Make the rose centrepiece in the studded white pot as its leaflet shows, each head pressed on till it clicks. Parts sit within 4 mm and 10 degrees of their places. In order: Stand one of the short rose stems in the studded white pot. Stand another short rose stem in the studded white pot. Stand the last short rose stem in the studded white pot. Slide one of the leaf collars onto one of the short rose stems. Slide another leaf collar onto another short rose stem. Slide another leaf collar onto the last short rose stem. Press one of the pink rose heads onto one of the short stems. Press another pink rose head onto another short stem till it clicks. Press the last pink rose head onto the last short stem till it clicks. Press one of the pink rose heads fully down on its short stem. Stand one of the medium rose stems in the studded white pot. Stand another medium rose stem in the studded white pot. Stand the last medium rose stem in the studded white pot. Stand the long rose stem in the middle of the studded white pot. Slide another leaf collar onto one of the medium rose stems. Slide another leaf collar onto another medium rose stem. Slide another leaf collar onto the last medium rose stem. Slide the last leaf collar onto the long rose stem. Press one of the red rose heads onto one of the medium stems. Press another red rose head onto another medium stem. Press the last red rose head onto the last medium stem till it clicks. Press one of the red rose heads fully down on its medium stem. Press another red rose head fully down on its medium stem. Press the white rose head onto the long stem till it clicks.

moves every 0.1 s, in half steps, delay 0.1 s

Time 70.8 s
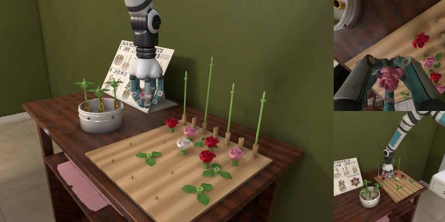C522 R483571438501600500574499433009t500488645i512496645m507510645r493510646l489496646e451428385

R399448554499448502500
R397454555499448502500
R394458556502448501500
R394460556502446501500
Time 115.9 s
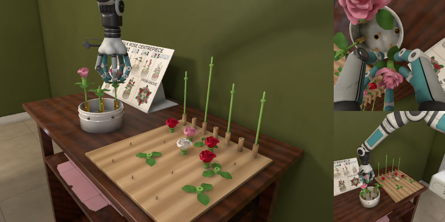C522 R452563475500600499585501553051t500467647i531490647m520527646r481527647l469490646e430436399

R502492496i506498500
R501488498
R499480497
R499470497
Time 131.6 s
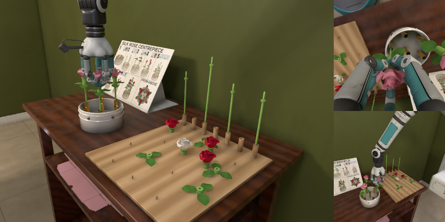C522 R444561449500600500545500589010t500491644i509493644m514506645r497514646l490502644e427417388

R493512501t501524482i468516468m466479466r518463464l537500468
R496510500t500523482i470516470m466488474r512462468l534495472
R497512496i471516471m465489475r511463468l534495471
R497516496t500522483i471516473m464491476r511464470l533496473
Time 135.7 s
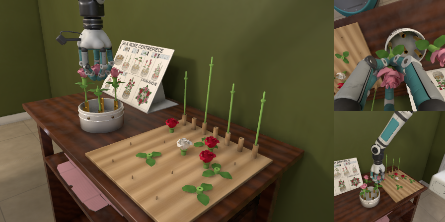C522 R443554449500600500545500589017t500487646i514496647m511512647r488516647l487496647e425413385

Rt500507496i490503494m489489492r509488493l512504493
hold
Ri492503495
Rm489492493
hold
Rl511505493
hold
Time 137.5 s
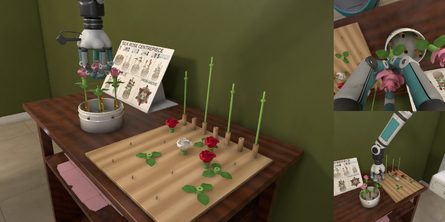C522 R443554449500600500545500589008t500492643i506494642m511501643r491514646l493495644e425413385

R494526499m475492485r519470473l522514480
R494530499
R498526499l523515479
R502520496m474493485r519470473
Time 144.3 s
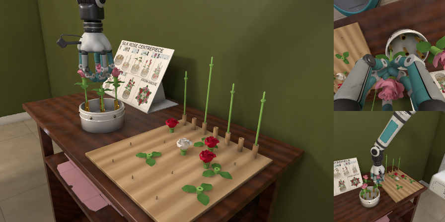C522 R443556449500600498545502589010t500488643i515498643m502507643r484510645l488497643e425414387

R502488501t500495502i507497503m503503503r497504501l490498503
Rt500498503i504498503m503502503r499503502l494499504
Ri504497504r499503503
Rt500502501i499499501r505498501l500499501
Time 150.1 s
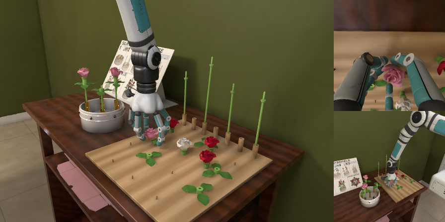C522 R486596427500600500598500480080t500482646i517494646m537551647r463551647l483494647e458443388

R508494493
R505494494
R504496495
hold
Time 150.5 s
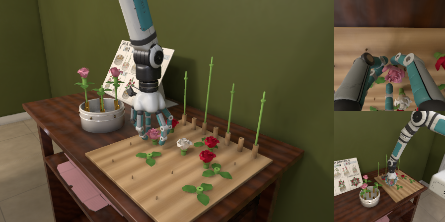C522 R488596426500600500598500480080t500482646i517494646m537551647r463551647l483494647e458443387

hold
hold
hold
hold
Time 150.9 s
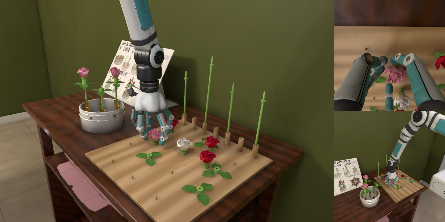C522 R488596426500600500598500480080t500482646i517494646m537551647r463551647l483494647e459443387

hold
hold
hold
hold
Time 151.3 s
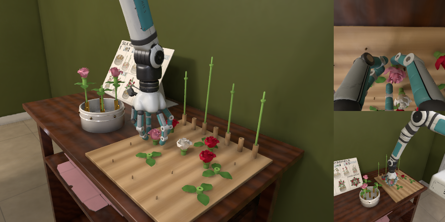C522 R488596426500600500598500480080t500482646i517494646m537551647r463551647l483494647e459443387

hold
hold
hold
hold
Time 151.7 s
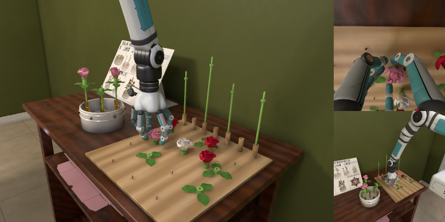C522 R488596426500600500598500480080t500482646i517494646m537551647r463551647l483494647e459443387

hold
hold
hold
R502498496t500491500i511497500m491487501r510487501l489497500
R504498497t500483500i516495500m483477500r517477500l485495500
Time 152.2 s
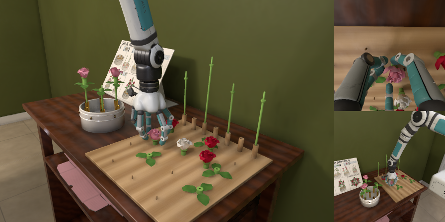C522 R488596426500600500598500480080t500482646i517494646m537551647r463551647l482494647e459443387

R509498495500496500500t500482500i517494500m487482499r513482499l483494500
R513498495500492500500t500485500i515495500m495493499r505493499l485495500
R516498494502486501500t500488500i513496500m502503499r498503499l487496500
R516500494502478501500t500491500m504505500r496505500l490497500
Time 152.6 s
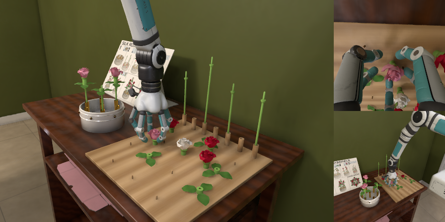C522 R490596425500600500599500484064t500461647i536488646m524533647r476532647l464488647e460444386

R516500494500470500500i506498500l494498500
R511500496500466500500
R504502497500464500500
R501504498500464500500
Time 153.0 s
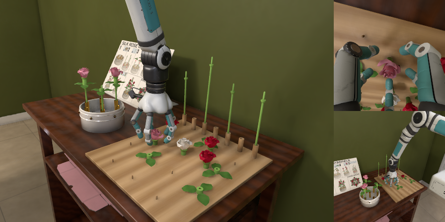C522 R493596425500600500600500508076t500454647i544486646m527537646r473537647l456486647e461445386

R501504498501466498500
R501502498501468498500
R499500497500472500500
R499500497500478500500
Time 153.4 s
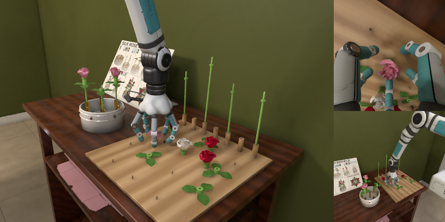C522 R493597425500600500594499533076t500454647i544486646m527537646r473537647l456486647e461445386

R499500497500488500500
hold
hold
R499512497t500502500i499500500m499499500r501499500l502501500
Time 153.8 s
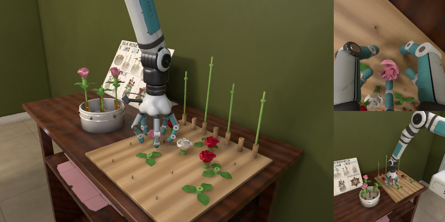C522 R493598425500600500591500540076t500454647i544486646m527537646r473537647l456486647e461446386

R499522497t500505500i496502500m497496500r503496500l505502500
R499516497t500508500i492503500m495493500r505493500l508503500
Rt500510500i490503500m494491500r507491500l510503500
Rt500511500i489503500m493491500r507491500l511503500
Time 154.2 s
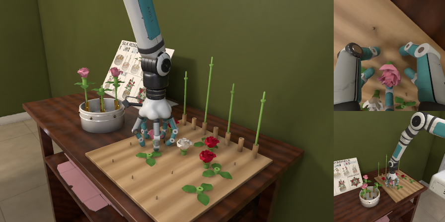C522 R493601425500600500592500540067t500459647i541487646m524534647r475533647l460487647e462449387

Rt500511500i489503500m493491500r507490500l511503500
Rt500511500i489504500m493491500r507490500l512504500
Rt500511500i489504500m493490500r507490500l512504500
Rt500511500i489504500m493490500r507490500l512504500
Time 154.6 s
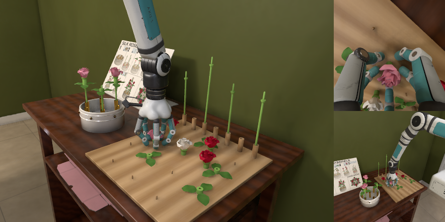C522 R493601425500600500592500540040t500472647i528491647m517523647r484522647l473491647e462449387

Rt500511500i489504500m493490500r507490500l512504500
Rt500505499i489503499m496495499r504495499l506502499
Rt500505500i494502500m496495499r504495499l506502499
Rt500501500i498500499m499498499
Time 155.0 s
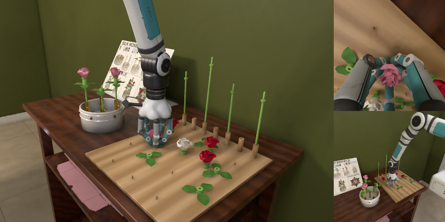C522 R493601425500600500592500540015t500485647i515495647m509513647r491512647l486495647e462449387

Rt500513493i483505489m489485489r512484488l519506488
Rt500523483i469510474m481473474r520473473l532510473
Rt500526481i466511470m479471470r521471469l534511469
Rt500524483i468511472m480473472r520472472l532511472
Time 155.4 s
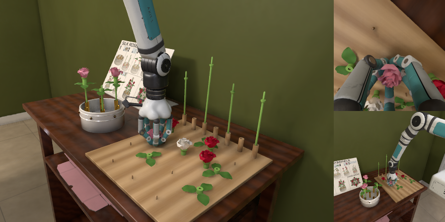C522 R493601425500600500592500540009t500488645i513496646m508510646r493510646l489496646e462449387

Rt500526480i465511468m478470468r522470467l535512468
R499496497t500527479i464512466m477469466r523469465l536512466
R499484497
R499470497m477468465r523468464l537512465
R495456502499498502500t500528478i463512465m477468464
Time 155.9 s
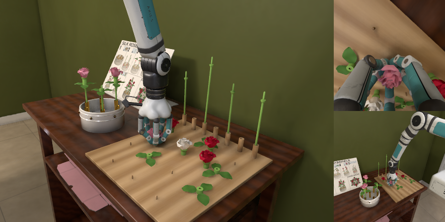C522 R493599425500600500592500540008t500488645i512496645m508510645r493510646l489497645e461446386

R484446506499494502500
R466432517500486500500
R447420528500476500500
R432414537500470500500
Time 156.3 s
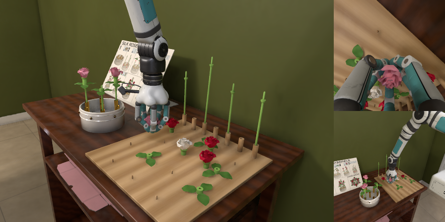C522 R488586428500600500588500547008t500488645i512496645m508510645r493510646l489497645e454433386

R423416541500468500500
R418420543500466500500
R417424545499464502500
R414428546499462502500
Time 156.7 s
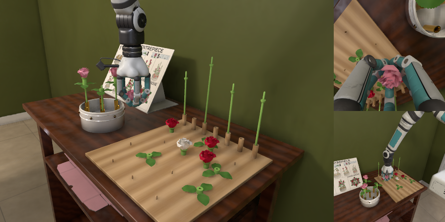C522 R470568438501600500573499568008t500488645i512496645m508510645r493510646l489497645e440420386

R413432545501462503500
R415446544502464501500
R424464540500468500500
R450492527499478502500
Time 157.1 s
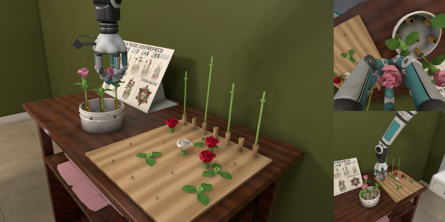C522 R453556447500600501554499584008t500488645i512496645m508510645r493510646l489497645e431415385

R474516514499488502500
R489516504
hold
R500498496502500501500
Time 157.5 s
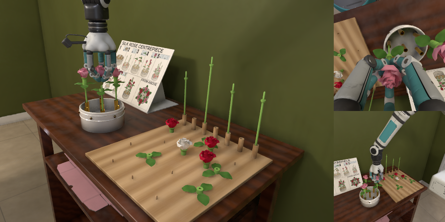C522 R446557452500600500544500590008t500488645i512496645m508510645r493510646l489497645e427416388

hold
hold
R502508496
R500518496
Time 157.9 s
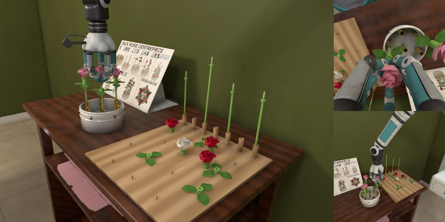C522 R446557451500600500544500590008t500488645i512496645m508510645r493510646l489497645e427416388

R500520496
R500518496
R499514493
R495512491
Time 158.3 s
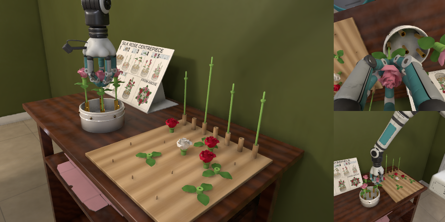C522 R446562451500600500544500590008t500488645i512496645m508510645r493510646l489497645e428419390

R497510492
R498510495
R500514496
R500516496t501528478m476468464r523467463l537511465
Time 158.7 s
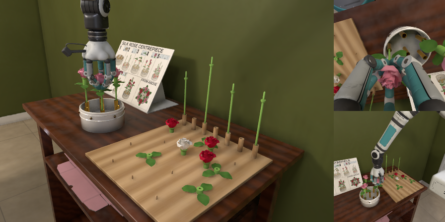C522 R445563450500600500544500590008t500488645i512496645m508510645r493510646l489497645e428420390

R500506496495500502500
R498492495489500504500l538512463
R500492496
hold
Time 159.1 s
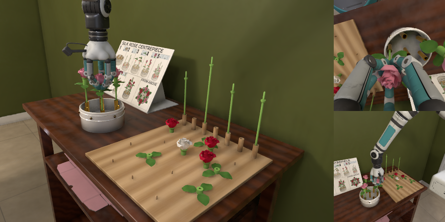C522 R445563450498600496544504590008t500488645i512497645m507510645r493509646l489496645e428421391

R498494495499500502500
hold
hold
R500498496
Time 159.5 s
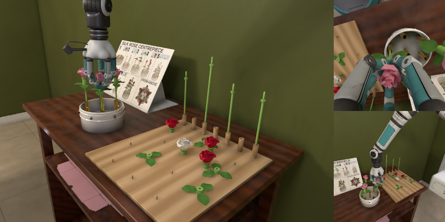C522 R445562450498600496544504590008t500488645i512497645m507510645r493509646l489496645e428420391

R500498496498496499500t500524482i467510472m480471471r522472470l533512470
R499498493498486499500t500519487i474507480m484476479r518477478l527510478
R498500495499478502500t500513492i481505487m488482487r514483486l520508486
R498502495499476502500t500508496i488503493m493489493r508489492l512505492
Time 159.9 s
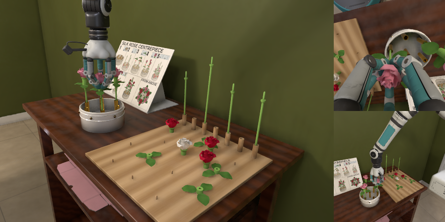C522 R445562450499600496537504593009t500488645i513496645m508510645r493510646l489496645e428420391

R500504496497480501500t500506497i491502495m495492495r506492495l509504495
Rt500505497i493502496m496494496r504494496l507503496
R500498496500498500500t500504498i495501497m497496497r503496497l505502497
Rt500503498i496501498m498497498r503497498l504502498
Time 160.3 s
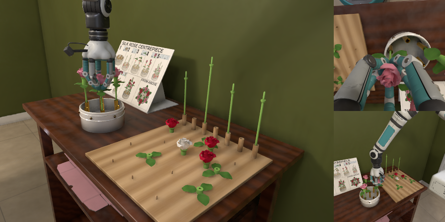C522 R445563450499600496526505596011t500486646i514495646m508511646r493510646l488496646e428421391

Rt500503499i497501499m498498499r502498499l503501498
R499500497t500502499i498501499l502501499
Rt500501500i499500500m499499500r501499500l501500500
Rt500500499i500500499m500500499r500500499l500501500
Rm501500500l500500499
Rt500499500i501500500m501501500r499501500l499500500
Ri501499500r499501500
Rt500498500i502499500m501501500r499501500l498499500
Rr499501500
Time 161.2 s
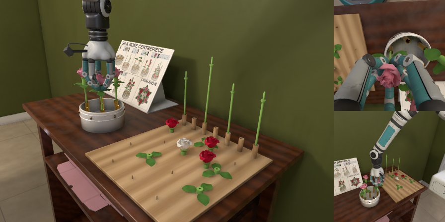C522 R445563450499600495526505596016t500484646i516495646m510513646r491512646l486495647e428421391

Ri501500500
Ri499500500r499502500l498499500
Rt500499500i500500501m500501500
Rt500498500i501500500m501502500r498502500l497499500
R501496498t500495500i505499500m503505500r496505500l494499500
Rt500492500i508498500m505507500r495507500l491498500
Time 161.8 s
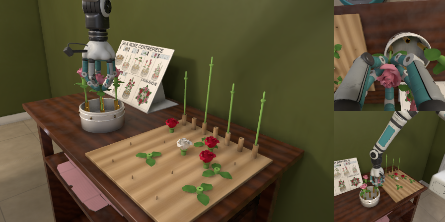C522 R445563450499600495526505596020t500482646i517494646m511514646r490515646l483494646e428421391

R499496497503500499500t500490501i511497501m506509501r493509501l490497501
R497496496505500498500t500489501i512496501m507510501r493509501l489496501
R497496496505500498500t500489500i512496500m507510500r493510500l489496500
R497494496505500498500t500489500i511496500m507510500r493510500l489496500
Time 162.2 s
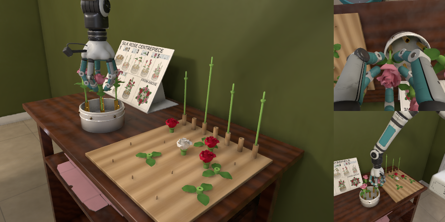C522 R445563450500600498526502596048t500468647i530490646m519526647r481526647l470490647e428420390

R497494496t500491500i509497500m505508500l491497500
R499494497t500495500
R501488498
R501480498
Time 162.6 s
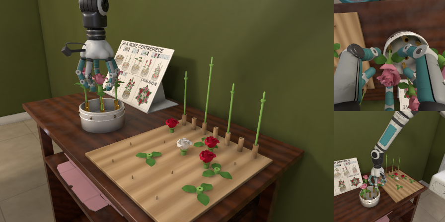C522 R445562450500600499526501596065t500459647i539488646m523533647r476532647l462487647e427419390

R499472497
R499464497
R499458497
R500458496
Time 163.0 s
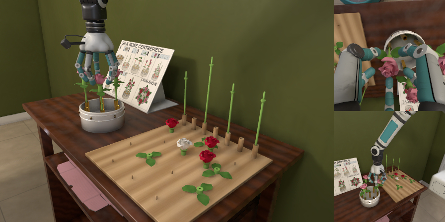C522 R444554450500600499526501596066t500459647i539487647m524533647r476533647l461487647e426414386

R502464496
R501472498
hold
R499494497
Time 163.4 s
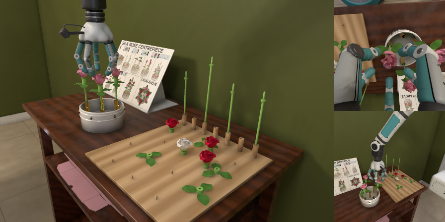C522 R445549450500600499526501596066t500459647i539487647m524533647r476533647l461487647e425411384

hold
hold
R494486504500508500500
R486474511502518501500
R477474520502534501500
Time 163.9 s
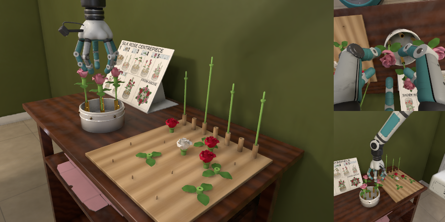C522 R444547451500600499531501595066t500459647i539487647m524533647r476533647l461487647e425410383

R469482528500548500500
R462488535500556500500
R459492540500562500500
R459496540500564500500
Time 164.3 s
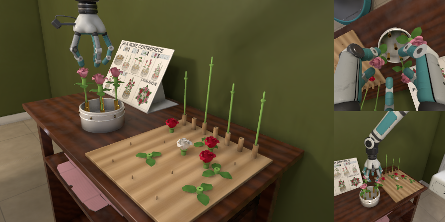C522 R436543458500600500564500577066t500459647i539487647m524533647r476533647l461487647e421411384

R459500540503564499500
R459504536503560499500
R465508532502552501500
R476518522502538501500
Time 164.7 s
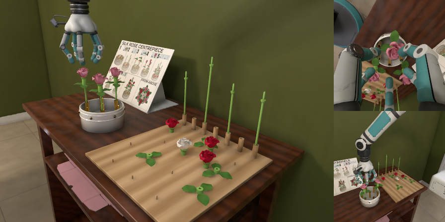C522 R427544467501600500592500540066t500459647i539487647m524533647r476533647l461487647e417415389

R486520511502524501500
R492512503
R498502499500502500500
hold
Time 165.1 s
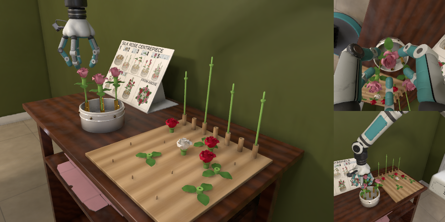C522 R424548470500600500597500525066t500459647i539487647m524533647r476533647l461487647e415419392

hold
R500514496
R502532496502500501500
R502542496
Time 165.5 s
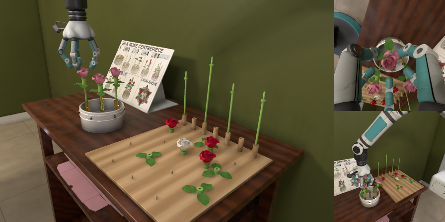C522 R425552470500600500597500525066t500459647i539487647m524533647r476533647l461487647e416421394

R502546496
R499544497
R499536497
R499518497
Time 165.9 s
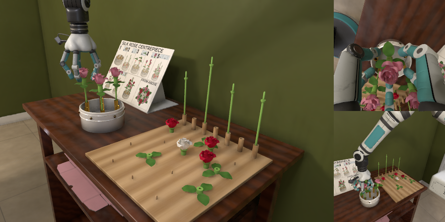C522 R425561470500600500597500525066t500459647i539487647m524533647r476533647l461487647e416426397

R500504496
hold
hold
Rt500502500i499500500m499498500r501498500l502501500
Rt500505500i495501500m497496500r503496500l505502500
